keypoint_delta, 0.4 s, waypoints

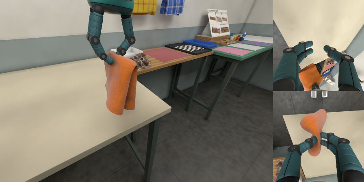R -56 83 266, -9 99 -6, -85 -11 -52, 5, tips 0 -10 143, 12 11 145, -12 11 145. L -323 126 136, 1 84 55, -47 -48 74, 28, tips 0 23 145, 12 -22 147, -12 -22 146. Base. Head -31 34. Camera 1060, 0 56 83, 100 0 0

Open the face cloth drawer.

R500500500496500498504501502t500523487i500481491m500482491 L500500500498498503502502497t500500500i500500500m500499500 B500500500
